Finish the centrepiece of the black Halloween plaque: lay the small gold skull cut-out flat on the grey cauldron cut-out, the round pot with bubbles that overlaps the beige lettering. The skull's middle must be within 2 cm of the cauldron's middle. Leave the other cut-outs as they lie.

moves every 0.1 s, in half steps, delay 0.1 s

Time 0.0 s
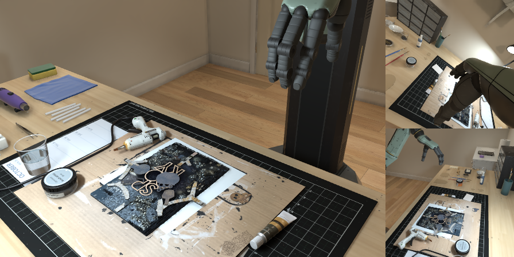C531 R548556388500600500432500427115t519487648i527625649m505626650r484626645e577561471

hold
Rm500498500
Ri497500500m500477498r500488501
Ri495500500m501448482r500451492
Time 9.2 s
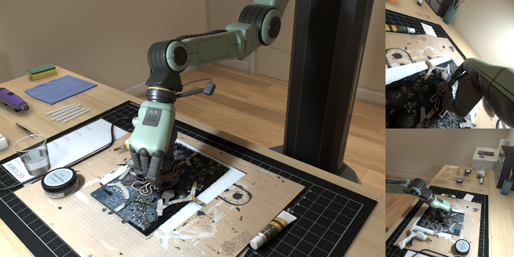C531 R476622402496600501468499405009t522536629i524574631m508554578r487550569e543566494

R500506500
R500504500
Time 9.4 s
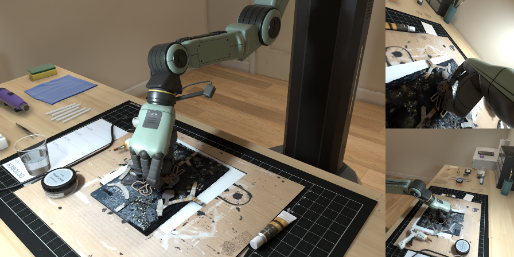C531 R476623402495600501468499405009t522536629i524574631m508554578r487550569e544566494

hold
hold
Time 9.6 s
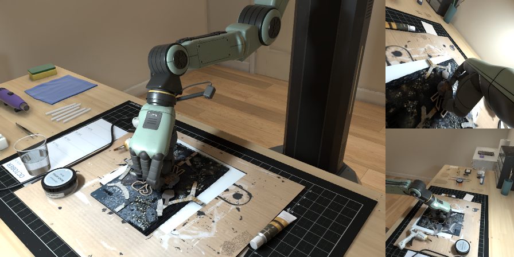C531 R476623402495600501468499405009t522536629i524574631m508554578r487550569e544566494

hold
Rt500502499i500498499
Rt499500500i500499500
Rt500499500i500501500
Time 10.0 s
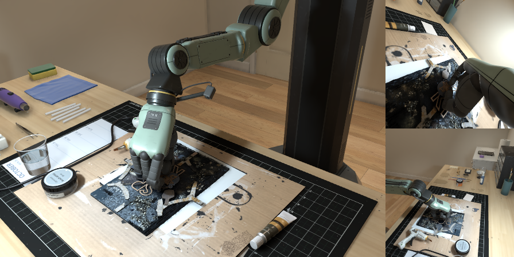C531 R476623402495600501468499405009t522536629i524574631m508554578r487550569e544567494

hold
Rt501498500i500502500
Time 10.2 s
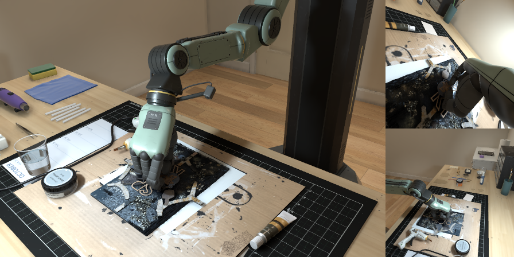C531 R476623402495600501468499405009t522536629i524574631m508554578r487550569e544567494

Rt500496500i499506500m500499505r500499504
Rt500495501i499507500m500500507r500499506
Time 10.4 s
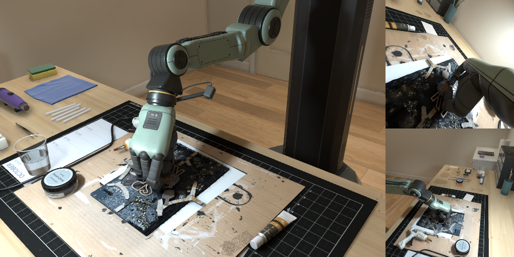C531 R476623402495600501468499405011t522534629i524575631m508554578r487550569e544567494

Rt500497500m500500507r500498508
Rm500500506r500499506
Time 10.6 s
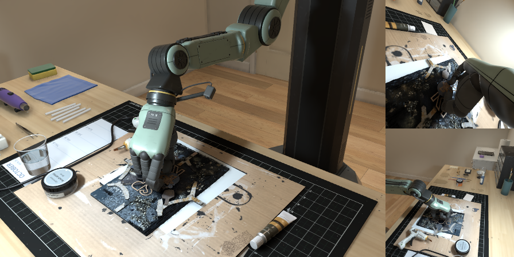C531 R476623402495600501468499405017t522531629i523580631m508553583r487549574e544567494

Rm500499505r500499504
R500496500r500500502
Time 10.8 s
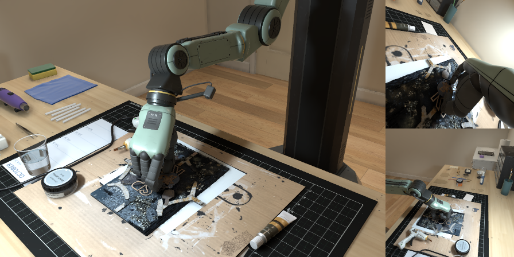C531 R476623402495600501468499405018t522530629i523582631m508553587r487548578e544567494

R500490500
R500480500r500500501
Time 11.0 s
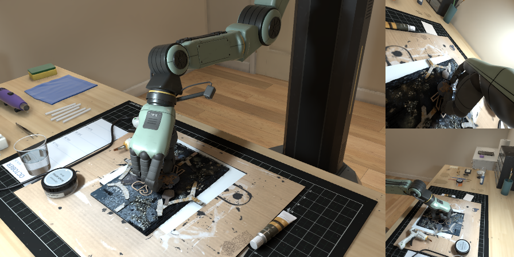C531 R476623402495600501468499405017t522531629i523582631m508552589r487548579e544567494

R502470501
R504456505
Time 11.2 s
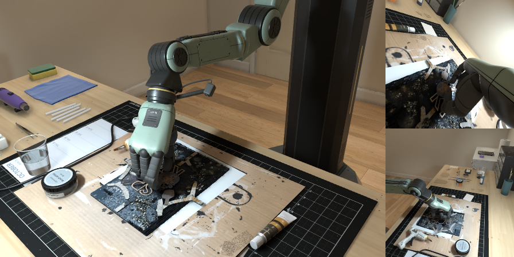C531 R476620402495600500468499405017t522531629i523582631m508552589r487548579e544567494

R511442513
R520434524
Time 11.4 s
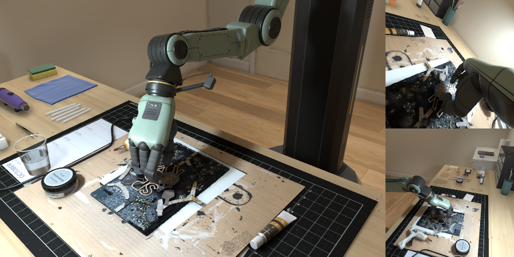C531 R477614403495600500468499405017t522531629i523582631m508552589r487548580e544568495

R530434535
R537442543
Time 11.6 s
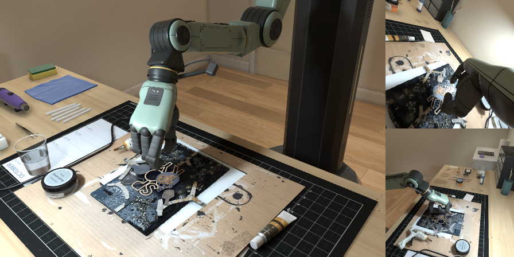C531 R480607406495600500468498405017t522531629i523582631m508552589r487548580e547570497

R539452547
R535464542
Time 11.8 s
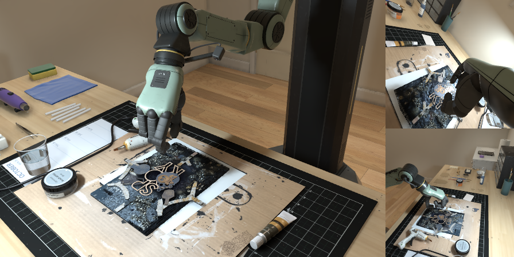C531 R484601411495600500468498405017t522531629i523582631m508552589r487548580e549573500

R527474533
R517484522
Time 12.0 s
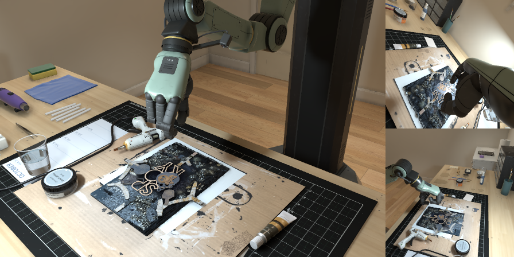C531 R488597415494600500468498405017t522531629i523582631m508552589r487548580e551575502

R508494510
hold
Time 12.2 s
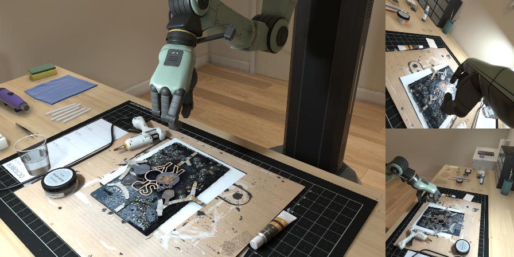C531 R489596417495600500468498405017t522531629i523582631m508552589r487548580e551576503

hold
hold
